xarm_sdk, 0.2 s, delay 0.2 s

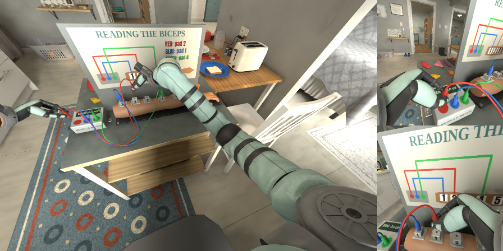R 683 -1 172, 13 74 -66, 98 -18 -1, 0, tips 12 31 104, 13 50 106, 6 37 53. L 667 267 109, -1 -76 -65, -100 2 0, 1, tips 11 -29 104, 15 -48 106, 6 -38 53. Base. Camera 194 -29 491, 57 -28 -77, -35 -93 9
right.set_servo_cartesian([683.5, -1.0, 172.3, -179.3, -48.5, 79.3])
right.set_gripper_position(4)
right.move_thumb(12.2, 30.6, 104.5)
right.move_index(13.0, 49.7, 106.0)
right.move_middle(5.7, 37.4, 52.7)
left.set_servo_cartesian([666.9, 267.5, 108.6, 179.9, -49.7, -90.9])
left.set_gripper_position(13)
left.move_thumb(11.4, -29.1, 104.5)
left.move_index(14.7, -48.3, 106.0)
left.move_middle(5.7, -37.8, 53.0)
base.move(0.0, 0.0, 0.0)

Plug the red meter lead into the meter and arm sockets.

right.set_servo_cartesian([696.2, 2.2, 158.3, -180.0, -49.8, 79.3])
right.set_gripper_position(0)
right.move_thumb(14.7, 46.6, 98.5)
right.move_index(16.5, 32.7, 99.0)
right.move_middle(5.6, 37.4, 52.9)
left.set_servo_cartesian([674.9, 266.2, 99.5, 179.9, -50.1, -90.7])
left.set_gripper_position(0)
left.move_thumb(16.3, -45.9, 98.4)
left.move_index(16.5, -31.6, 98.9)
left.move_middle(5.7, -37.8, 52.9)
base.move(0.1, -0.1, 0.0)
